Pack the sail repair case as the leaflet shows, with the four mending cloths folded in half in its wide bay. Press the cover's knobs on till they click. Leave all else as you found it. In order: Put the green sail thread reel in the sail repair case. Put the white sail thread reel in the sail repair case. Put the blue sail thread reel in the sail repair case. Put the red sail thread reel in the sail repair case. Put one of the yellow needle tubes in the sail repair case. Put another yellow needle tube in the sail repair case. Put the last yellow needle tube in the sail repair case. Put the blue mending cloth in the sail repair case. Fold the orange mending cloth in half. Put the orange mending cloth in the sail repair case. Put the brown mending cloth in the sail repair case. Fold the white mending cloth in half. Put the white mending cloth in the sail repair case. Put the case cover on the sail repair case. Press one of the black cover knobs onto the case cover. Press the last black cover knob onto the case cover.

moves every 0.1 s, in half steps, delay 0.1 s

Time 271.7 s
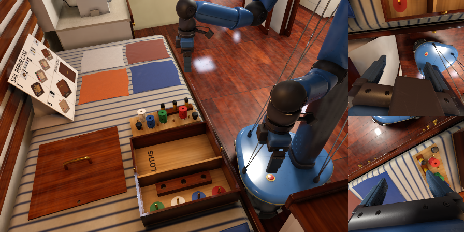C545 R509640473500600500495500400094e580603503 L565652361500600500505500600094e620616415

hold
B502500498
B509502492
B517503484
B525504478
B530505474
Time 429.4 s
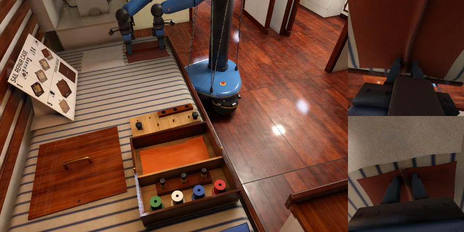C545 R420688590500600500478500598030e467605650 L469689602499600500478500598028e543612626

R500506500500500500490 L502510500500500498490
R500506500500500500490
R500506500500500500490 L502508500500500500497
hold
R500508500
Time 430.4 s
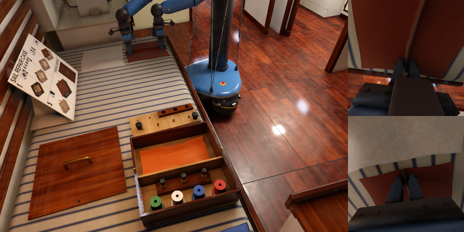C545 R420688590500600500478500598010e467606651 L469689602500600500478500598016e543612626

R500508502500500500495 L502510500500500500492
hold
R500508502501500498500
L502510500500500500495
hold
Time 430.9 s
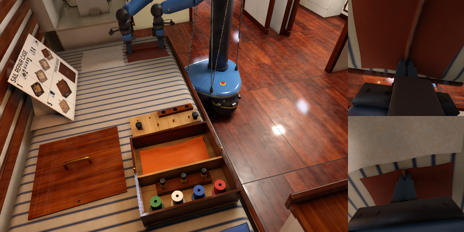C545 R420688590500600499478501598002e467606651 L469689602500600500478500598003e543612626

hold
hold
hold
R500492502 L504494499
R500474502 L504476499
R500454500 L500456500
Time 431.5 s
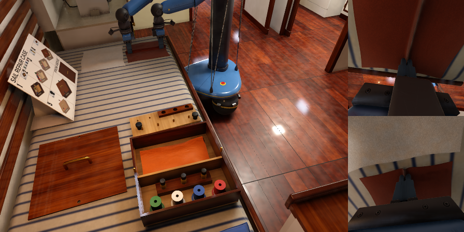C545 R420686591500600500478500598002e468607652 L469686601499600500478500598002e544614626

R502442500 L500442502
R502438501502498500500 L502438501500498498500
R500438500 L502438500
R498440499 L498440499
R497442497 L498442499
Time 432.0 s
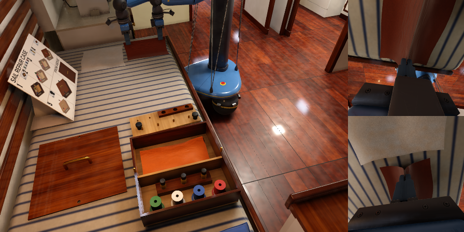C545 R420670590500600500477500597002e469609653 L469670601500600500477500597002e545614627

R494442493500498500500 L495442497501498498500
R493440487500496500500 L492440494
R490440486 L490440492500498500500
R491442488500498500500 L490442492
R489442488 L492444492499498502500
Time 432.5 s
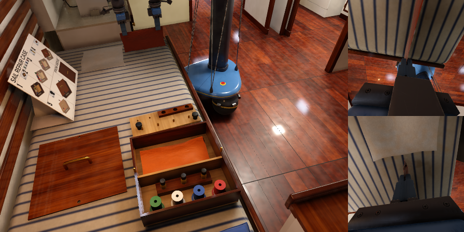C545 R418654588500600500475500597002e467605650 L467654600500600500476500597002e541611625

R489442490 L491442490
R492446492 L492446492500498502500
R492452492 L492454492500500502500
R494464493 L494464493499500502500
R495476495 L497476497
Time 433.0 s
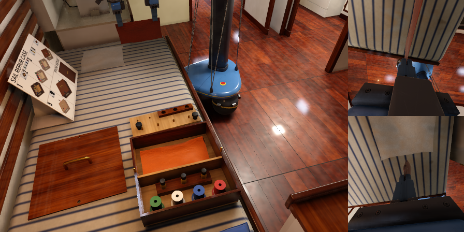C545 R416640585500600500475500597002e463600646 L465640597498600499475500597002e537607623

R498488499 L500488498
hold
hold
hold
hold
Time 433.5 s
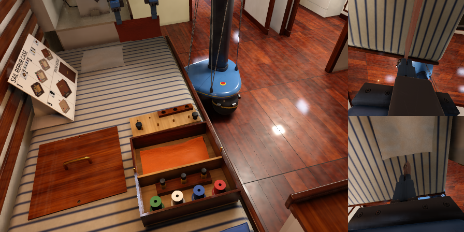C545 R415639585500600500475500597002e463599646 L464639597498600499475500597002e537606623

B501501500
B502502500
B503504500
B505506500
B507508500
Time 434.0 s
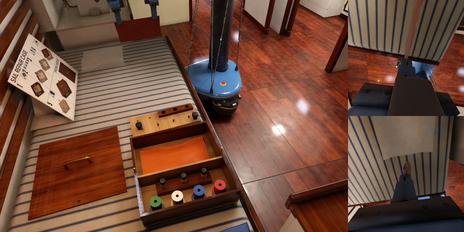C545 R416639583500600500475500597002e464599644 L465639595498600499475501597002e538606621

B510510500
B511512500
B513514500
B514516501
B516518501
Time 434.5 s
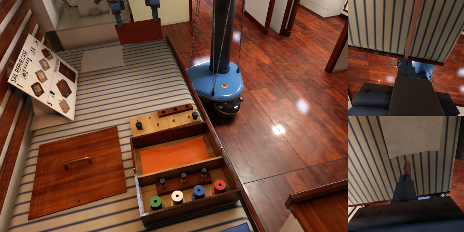C545 R418639574500600500475500597002e466599635 L467639586498600499475500597002e540606611

B518520500
B520521500
B521523500
B522524500
B524526500
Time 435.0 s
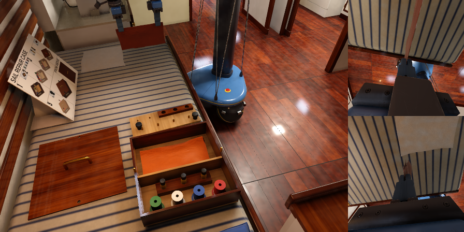C545 R423639558500600500475500597002e471599619 L472639570498600499475500597002e545606596

B525528501
B527530501
B528531500
B529532500
B530533500
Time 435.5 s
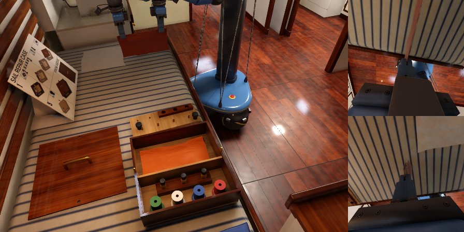C545 R429639536500600500475500597002e477599597 L478639548498600499475500597002e551606574

B531533500
B532534500
B532536501
B533537501
B534537500
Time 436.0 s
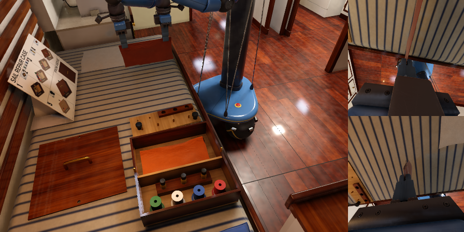C545 R436639511500600500475500597002e484599572 L485639523498600499474500597002e558606549

B534537500
B534538501
B535539501
B536539500
B536539500
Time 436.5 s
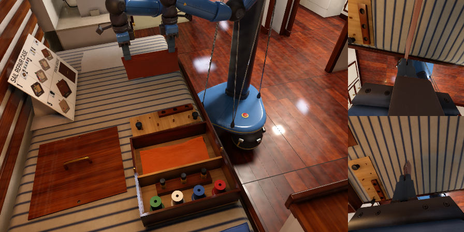C545 R444639483500600500475500597002e491599544 L493639496498600499474500597002e565606521

B535538501
B534538501
B534538500
B534538500
B534537500
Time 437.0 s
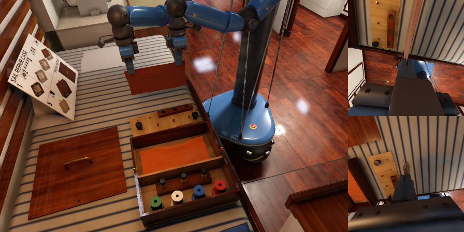C545 R452639455500600500474500597002e499599517 L501639468498600499474500597002e573606494

B534536500
B533536501
B532535501
B531535500
B530533500
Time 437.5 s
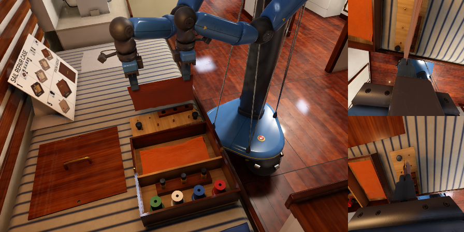C545 R459639429500600501474500597002e506599491 L508639442498600499474500597002e580606468

B529532500
B528531501
B527530500
B526528500
B525527500
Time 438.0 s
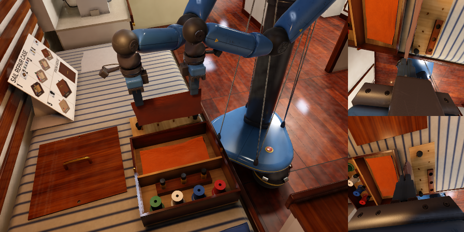C545 R465639407500600501474500597002e512599469 L514639420498600499474500597002e587606446

B523525501
B521523501
B520522500
B518520500
B516518500
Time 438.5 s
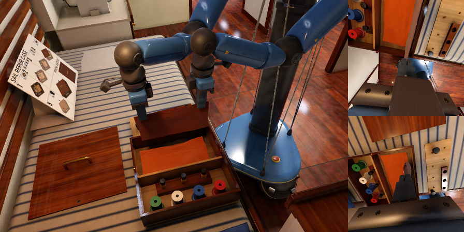C545 R470639391500600501474500597002e517599452 L519639403498600499474500596002e591606430

B515516500
B514515500
B512513500
B509510500
B507508500
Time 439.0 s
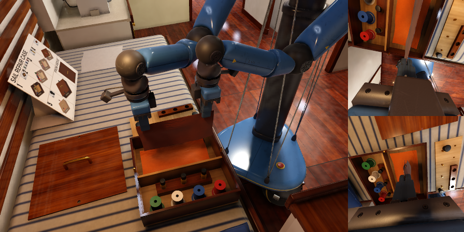C545 R473639380500600501474499597002e520599442 L522639393498600499474500596002e594606420

B506506501
B504505500
hold
hold
hold
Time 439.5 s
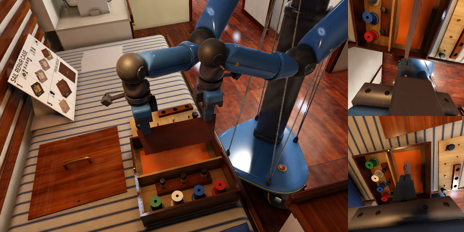C545 R474639378500600501474500597002e521599440 L523639391498600499474500596002e595606417

hold
hold
hold
hold
hold
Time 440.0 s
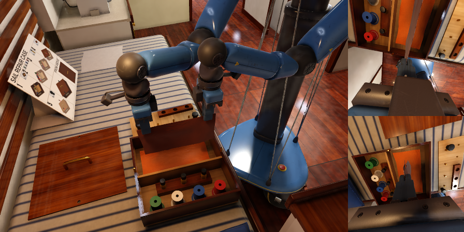C545 R474639378500600500474500597002e521599440 L522639391498600499474500596002e595606417

hold
R499502494 L498502492
R498506484 L498506482
R495512472 L497512472
R496518466 L496518466502502500500
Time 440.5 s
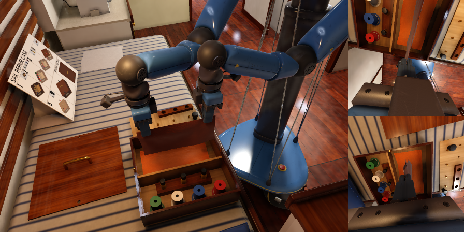C545 R473640375500600501474500597002e520596437 L522641387498600499474500596002e594605415

R496524466500502500500 L496522466501502498500
R496526468 L496524468
R500528473 L500528473
R501532477 L503532477500502498500
R503536481499500502500 L503534481
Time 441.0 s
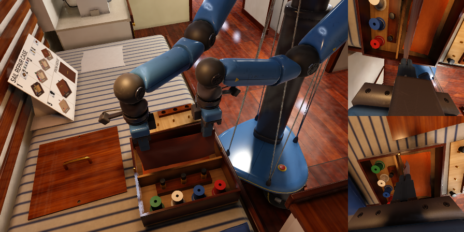C545 R473648367501600501475499597002e518587432 L521648379500600500475500597002e594603411

R504536484 L503536487501500498500
R501536496499500502500 L503538497
R498536509 L500536508
R495534522498500500500 L497534521498500500500
R492528527496500501500 L493528529
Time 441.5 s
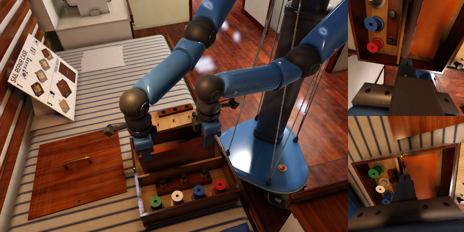C545 R473658367499600500475500597002e519588432 L521658379501600500475500597002e594603412

R493526531496500499500 L491526531498500499500
R493528531 L493528531496500499500
R493528531498500499500 L493528531496500499500
R493526529496500499500 L493528529496500499500
R493528529 L493526531
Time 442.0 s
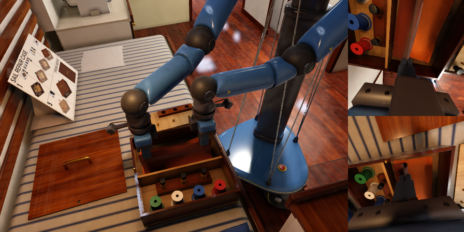C545 R471666375500600497475503597002e520598440 L519666387502600497475503597002e593605417

R493528531496500501500 L493526531496500501500
R493528531496500499500 L493526529496500499500
R493528529496500499500 L493528529496500499500
R493528529496500499500 L493528529
R493530529 L495528530496500499500
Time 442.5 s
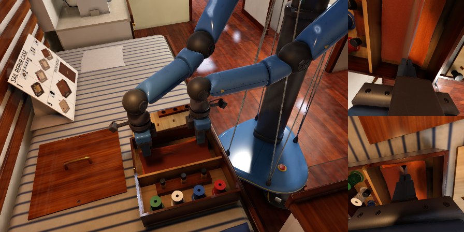C545 R469674383501600493475507597002e520605447 L517674396502600494475507597002e592605421

R492528527496500499500 L495528528
R493528529 L492528527496500499500
R494526526496500499500 L494526524
R495524522 L495524522498500499500
R496518516498500500500 L496518516
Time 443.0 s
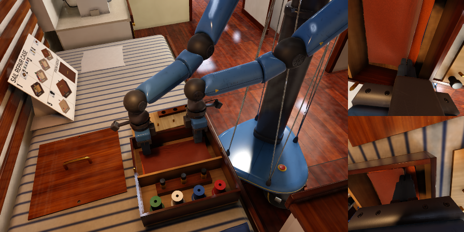C545 R467682390502599490475510596002e521609452 L515682402504599490475510596002e589602425

R498512509498500500500 L497512511498500500500
hold
R500502502
hold
hold
R500500500500500500512 L500500500500500500512
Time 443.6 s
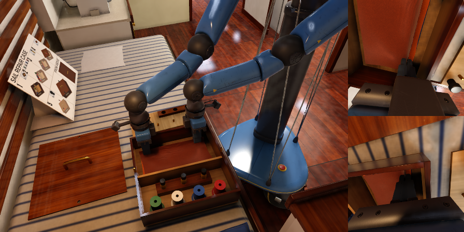C545 R466683391502599489475511596002e521610453 L515683404503599490475511596002e588602425

hold
hold
hold
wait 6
R500498502 L500498502
R499490506 L499490506
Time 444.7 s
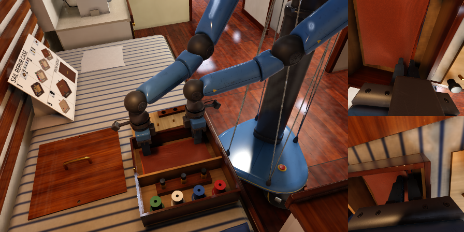C545 R466683391502599489475511596014e521610453 L515683404503599489475511596014e588602425

R498480509 L500480508
R498466509502500500500 L499468506502500500500
R499456504504500501503 L499456504504500501503
R500452498506500501500 L500452498504500501500
R502454491506500501507 L502456491506500501507
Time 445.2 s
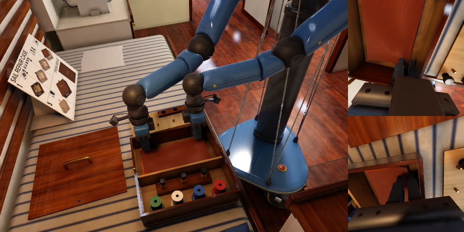C545 R466675393501600491475509596014e522611454 L515675405503600491475509597014e591605426

R504456483507500502500 L504456483507500502500
R509460477507500502522 L507460478507500502516
R515462476506500501500 L515464476506500501500
R521466476506500501535 L521466478506500501513
R526472479506500501500 L528474481
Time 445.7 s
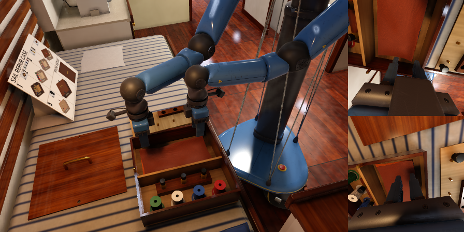C545 R468664388500600497475503597034e522607448 L517664400501600497475503597044e594607422

R529480485504500501512 L529480485502500501505
R524488490502500500500 L524488488502500501500
R517494494 L517492492
R509496496
L502500500
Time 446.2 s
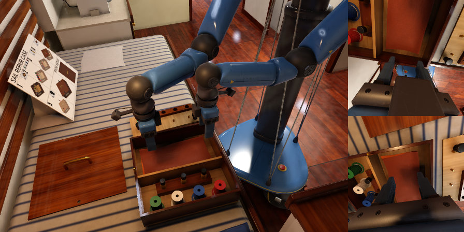C545 R474660384500600500475500597053e524607447 L523660397500600500475500597054e599611421

hold
hold
hold
B499499500
B497496500
B494494500
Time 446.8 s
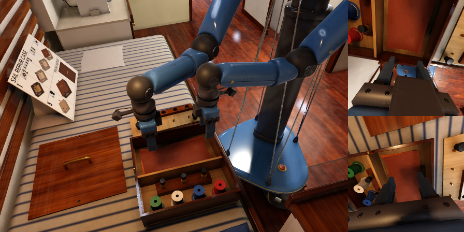C545 R474660384500600500475500597053e524607447 L523660397500600500475500597054e598611422

B491491500
B489489500
B487486500
B485484500
B482482500
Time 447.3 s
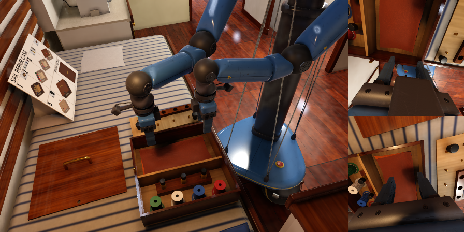C545 R472660392500600500475500597053e522607456 L521660405500600500475500597054e596611431

B480480501
B479478501
B477476500
B475474500
B473472500
